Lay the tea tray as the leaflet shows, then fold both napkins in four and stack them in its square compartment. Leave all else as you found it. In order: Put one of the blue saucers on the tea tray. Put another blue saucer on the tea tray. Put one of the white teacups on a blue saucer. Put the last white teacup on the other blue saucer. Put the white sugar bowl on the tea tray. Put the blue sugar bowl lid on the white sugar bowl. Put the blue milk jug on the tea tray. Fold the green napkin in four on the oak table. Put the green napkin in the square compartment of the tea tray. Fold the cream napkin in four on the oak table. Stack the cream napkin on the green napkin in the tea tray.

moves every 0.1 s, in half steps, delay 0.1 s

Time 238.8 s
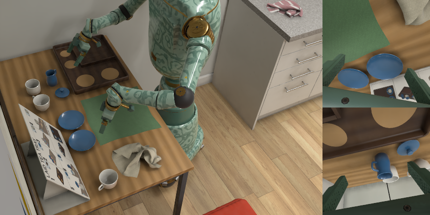C547 R400853663448582475544500410110e468823736 L457854553475597506476500403110e538783531

hold
B501503500
B504513501
R501498497502500499500 B508526502
B512538503
B514548504
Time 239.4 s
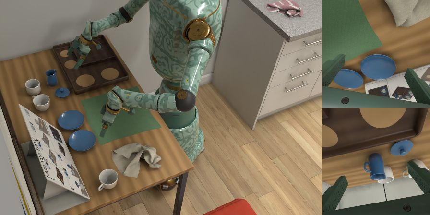C547 R401853654449582475544500410110e469823729 L458853545475597505476499403110e539783525

B516554504
B517555504
B516554505
B514549504
B512541503
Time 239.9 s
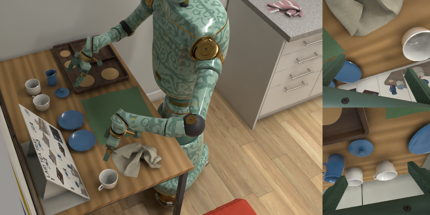C547 R406853621449582474546500411110e472823698 L466854512475597505478500403110e547783496

B509528502
L499498506500500500500 B505515501
hold
L501496504
hold
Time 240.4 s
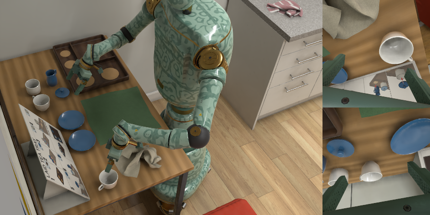C547 R408853610449582474546500411110e474823684 L468854502475597506478500402110e550783482

hold
hold
hold
R502500499499500498460
R512510485495504492460
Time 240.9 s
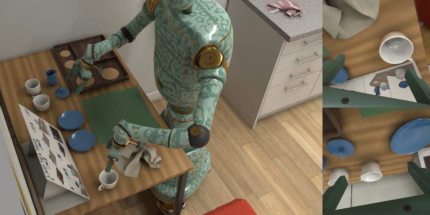C547 R408853610449582474546500411110e474823684 L468854502475597506478500402110e550783482

R524520468488508482460
R538528444479512471460
R545530426467518464461
R550528415459524462500
R551524410456526462500
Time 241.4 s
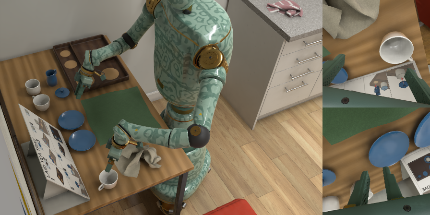C547 R417860596466586461532472409025e477827676 L468854502475597506478500402110e550783482

R552522407453526461500
R550520408452528462500
R544518414452528469500
R539514424456528476500
R528510444466522484500
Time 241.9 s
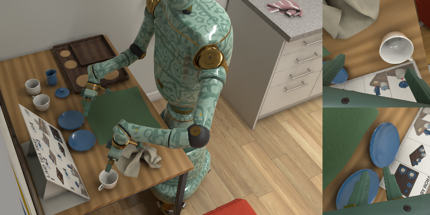C547 R430866571479571433493430429025e488833662 L468854502475597506478500402110e550783482

R518506465476516492500
R508502483486510497500
hold
hold
hold
R499522498
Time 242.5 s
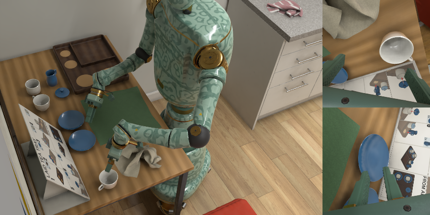C547 R433867564476562425481421442025e496835658 L468854502475597506478500402110e550783482

R497544495
R496556493
R496558491
R495540484
R493520478
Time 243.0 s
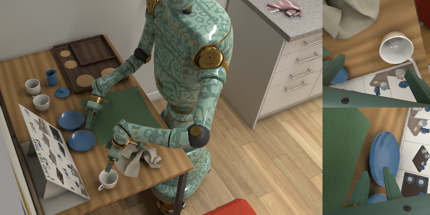C547 R433879562476561425481421441025e495834656 L468854502475597506478500402110e550783482

R491508475
R491508472
R495508477
hold
hold
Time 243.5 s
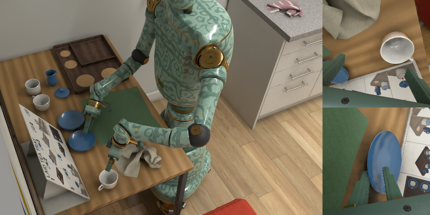C547 R431880558476562425481421441025e492833651 L468853502475597505478500402110e550783482

hold
R500502488
R500498488
R500498493
R500498500498500501475
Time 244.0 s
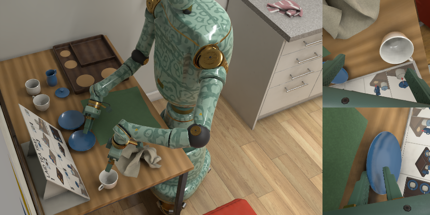C547 R431880556476562425481422441025e492833650 L468854502475597506478500402110e550783482

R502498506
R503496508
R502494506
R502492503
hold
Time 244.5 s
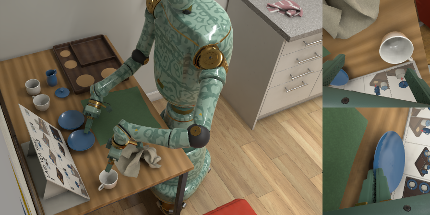C547 R431880557476562425481421441003e492833651 L468854502475597506478500402110e550783482

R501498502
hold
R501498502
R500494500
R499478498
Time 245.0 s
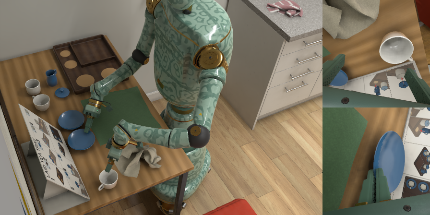C547 R431879558476562425481421441003e493834652 L468854502475597506478500402110e550783482

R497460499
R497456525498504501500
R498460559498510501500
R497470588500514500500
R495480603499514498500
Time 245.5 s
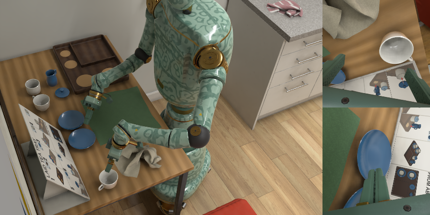C547 R430870566472561426479421442000e496835657 L468854502475597506478500402110e550783482

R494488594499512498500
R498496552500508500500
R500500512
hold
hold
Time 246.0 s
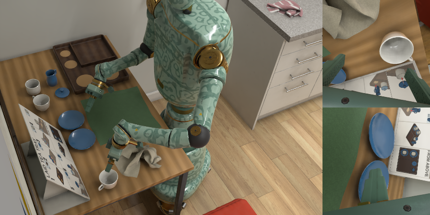C547 R430868581467562429474421444000e502836669 L468854502475597506478500402110e550783482

hold
R502498499500500500526
R503490486500496500500
R508484471500492500500
R512488452500488500500
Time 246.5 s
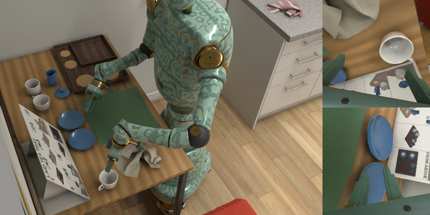C547 R430866579468562428475421444026e501836668 L468854502475597506478500402110e550783482

R514496436500486500500
R512502445500488500500
R508504461500490500500
R507504481
R502500496
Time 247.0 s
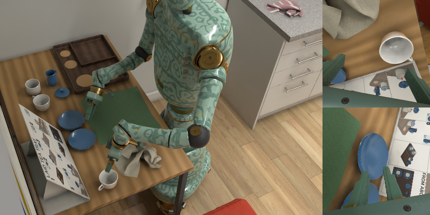C547 R433866566476562425481421441026e496835660 L468854502475597506478500402110e550783482

hold
hold
R499522498
R497546495
R497556492
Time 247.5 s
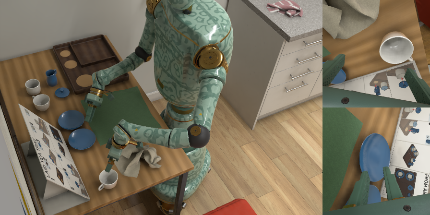C547 R433870565476562425481421441026e496835660 L468854502475597506478500402110e550783482

R498556489
R496542483
R493522478
R492508477
R493502478
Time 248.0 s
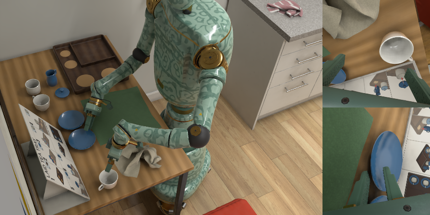C547 R431880561476561425481421442026e493834655 L468854502475597506478500402110e550783482

hold
R498500494500500500474
R500500500
R501500502
R502496503
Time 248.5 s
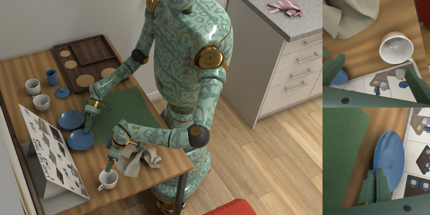C547 R431881559476562425481421441004e492833652 L468854502475597506478500402110e550783482

R501494504
R501494504
R502494503
hold
hold
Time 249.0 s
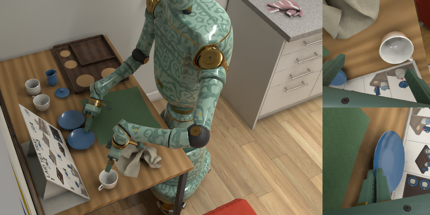C547 R431880559476562425481421441004e492834653 L468854502475597506478500402110e550783482

R500496500
hold
R500494500
R499478498498500501500
R500460500
R499454517500506500500
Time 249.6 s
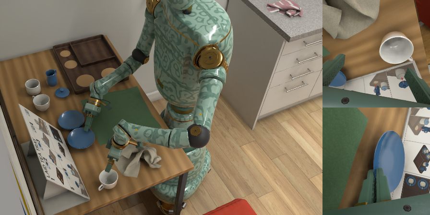C547 R431878559476562425481421441003e492834653 L468854502475597506478500402110e550783482

R497458543500512500500
R497466576498518501500
R496474600498522501500
R495484610498524501500
R493492614500526500500
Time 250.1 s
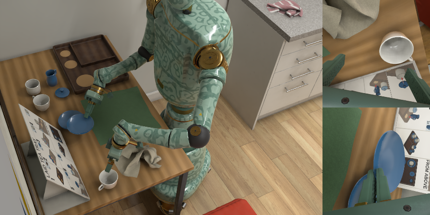C547 R430868575466561429474421444004e501836663 L468854502475597506478500402110e550783482

R493496614499526498500
R495496613498526501500
R496496615498526501500
R494498616500526500500
R494498616500526500500
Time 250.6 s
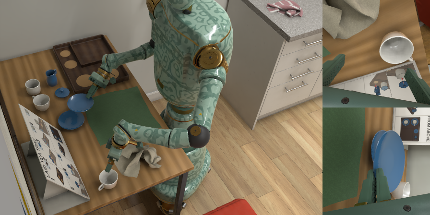C547 R428866606450561439461421453004e516834681 L468854502475597506478500402110e550783482

R494498616500528500500
R494498616500528500500
R496496615501526502500
R496494612501526502500
R495494606500524500500
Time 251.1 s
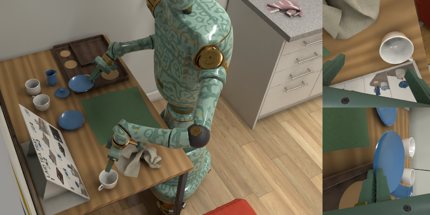C547 R427865638437562453450421464004e528828693 L468854502475597506478500402110e550783482

R497496583500518500500
R498496559498514501500
R498498530
hold
hold
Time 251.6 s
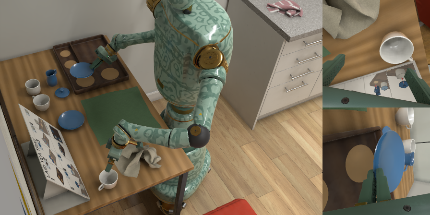C547 R426864658430561463445421472004e533824699 L468854502475597506478500402110e550783482

R502498499501500502500
hold
hold
R505516504
R511534510
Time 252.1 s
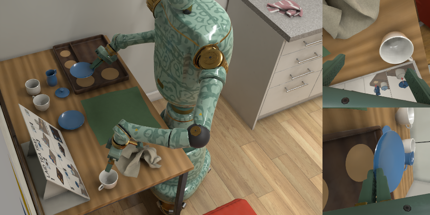C547 R426864658430561464446421472004e534824698 L468854502475597506478500402110e550783482

R513546508
R512550507
R508544505
R502536503
R500526500
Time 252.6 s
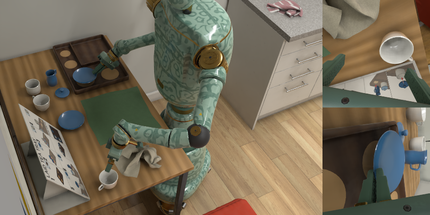C547 R429876659430561463446421472004e534823699 L468854502475597506478500402110e550783482

R500518500
R500510500500502500500
R500502500500502500510
R499496498
R499492498499498498516
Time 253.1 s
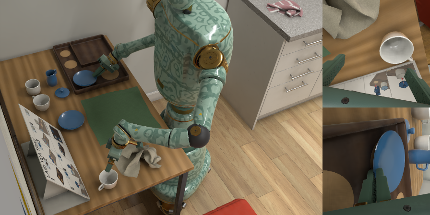C547 R429881659429561464446421472004e533824698 L468854502475597506478500402110e550783482

R499494498
R499496498502500499500
hold
hold
hold
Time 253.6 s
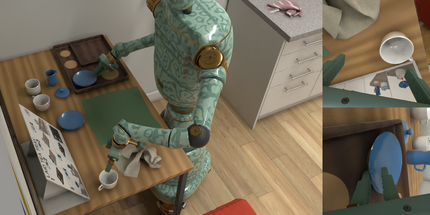C547 R428879659430562464445421472020e533825698 L468854502475597506478500402110e550783482

R514490507
R529478515
R535462518
R534446516500500500506
R529436505500498500500
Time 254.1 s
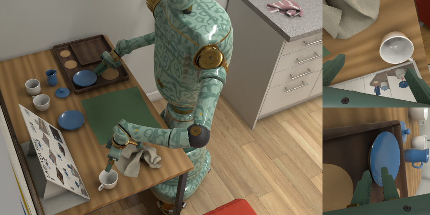C547 R433874662430562464445421472020e538821700 L468854502475597506478500402110e550783482

R520436487498494501500
R498458449498488501500
R475484414500482500500
R466500393500478500500
R469506386500476500500
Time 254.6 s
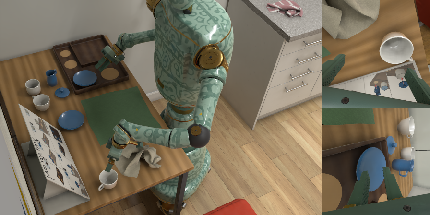C547 R434862652433561458448421467026e538821700 L468854502475597506478500402110e550783482

R473508384500474500500
R474508383500474500500
R473510382500474500500
R473510384499474498500
R475508388499474498500
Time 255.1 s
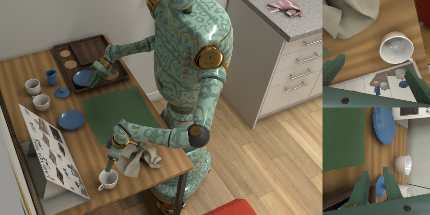C547 R426864619445561444458421456026e518832688 L468854502475597505478500402110e550783482

R477508395500476500500
R483506418500482500500
R487504444500488500500
R494500473500492500500
R500498493
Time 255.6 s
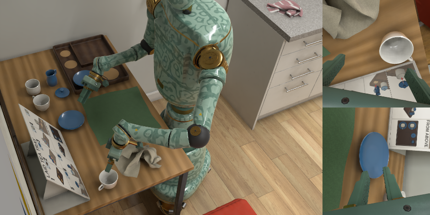C547 R420866594456561434466421449026e501835675 L468854502475597506478500402110e550783482

hold
hold
R497522499
R495546496
R494558494
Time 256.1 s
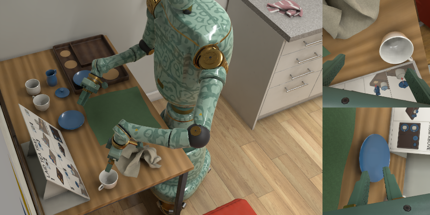C547 R420870593458561433467421448026e500835674 L468854502475597506478500402110e550783482

R494560494
R491542487
R487522480
R486508478
R487504480
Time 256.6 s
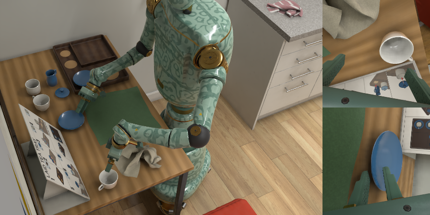C547 R417881590458561433467421448025e497835670 L468854502475597506478500402110e550783482

R490504485
R497502495500502500475
hold
R502502499
R502496503
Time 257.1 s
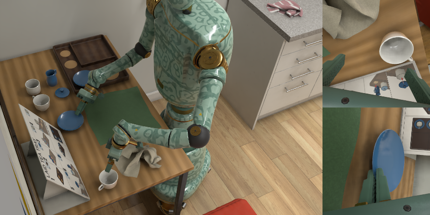C547 R415881587457562434467421448003e495835668 L468854502475597506478500402110e550783482

R503494505
R502492503
R502492503
hold
hold
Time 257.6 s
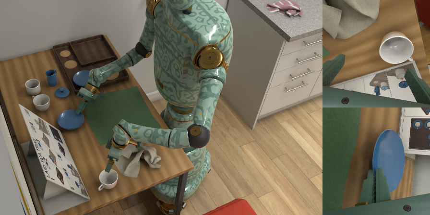C547 R416880588457562434467421448003e496835668 L468854502475597506478500402110e550783482

hold
R500474500
R501450497
R501436497
R499428496
R499424498498498501500
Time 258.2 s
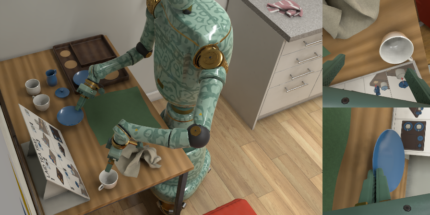C547 R416871588457562434467421448003e497835669 L468854502475597506478500402110e550783482

R501426502
R506430513500496500500
R510432527500492500500
R518430550498486501500
R526434574497480499500e487480582
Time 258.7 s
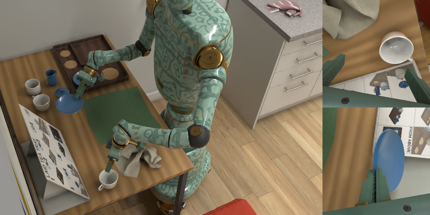C547 R417851591459562433468421447003e494834672 L468854502475597506478500402110e550783482

R534448590499476498500
R538464599500474500500
R538482606500474500500e518450612
R539494611500472500500e530446602
R540498613500472500500e534444590
